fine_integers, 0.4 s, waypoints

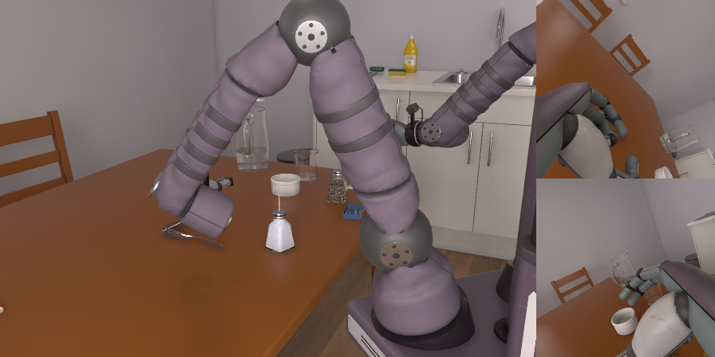R 604 4 196, 34 84 -43, 93 -24 26, 80, tips 15 -6 140, 24 90 141, 6 89 141, -9 32 70, -22 32 63. L 447 413 192, 77 -64 -7, -62 -76 20, 15, tips 15 -18 122, 16 -59 123, 7 -35 80, -9 -32 70, -23 -31 63. Camera -632 621 540, 91 -28 -30, -30 -95 -3
60361,398,19600,-17159,-15648,-13236,7994,1509,-555,13979,2372,8953,14077,605,8923,14098,-902,3218,7010,-2200,3165,6290,44671,41323,19185,18916,-4790,16355,1458,1518,-1767,12226,1595,-5940,12312,668,-3510,7955,-890,-3229,7046,-2251,-3117,6278

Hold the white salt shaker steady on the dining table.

56477,9376,15451,-14977,-17974,-9863,8017,1528,-514,14012,2369,8996,14076,652,8984,14045,-904,3216,6945,-2257,3117,6270,45106,36773,15913,17091,-7813,15216,362,1596,-2546,12081,1725,-5383,12101,665,-3520,7862,-890,-3230,6943,-2250,-3167,6173
